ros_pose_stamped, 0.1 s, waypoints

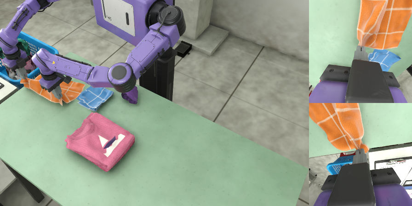R 507 -293 887, 0 0 -100, 99 15 0, 2. L 469 -73 877, 0 0 -100, -99 -15 0, 2. Base. Camera 826 829 1835, -48 -43 -76, -66 75 0
right_pose: {position: {x: 0.5066, y: -0.2928, z: 0.8873}, orientation: {x: 0.651, y: 0.759, z: -0.001, w: 0.002}}
right_gripper: {position: 0.0019}
left_pose: {position: {x: 0.4693, y: -0.0731, z: 0.8769}, orientation: {x: 0.759, y: -0.651, z: 0.000, w: 0.000}}
left_gripper: {position: 0.0019}
base: {forward: 0.0000, left: 0.0000, turn_left: 0.000}

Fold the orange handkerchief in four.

right_pose: {position: {x: 0.5072, y: -0.2927, z: 0.8878}, orientation: {x: 0.649, y: 0.761, z: 0.000, w: -0.003}}
right_gripper: {position: 0.0000}
left_pose: {position: {x: 0.4697, y: -0.0736, z: 0.8768}, orientation: {x: 0.757, y: -0.654, z: 0.000, w: 0.000}}
left_gripper: {position: 0.0012}
base: {forward: -0.0086, left: 0.0000, turn_left: 0.000}
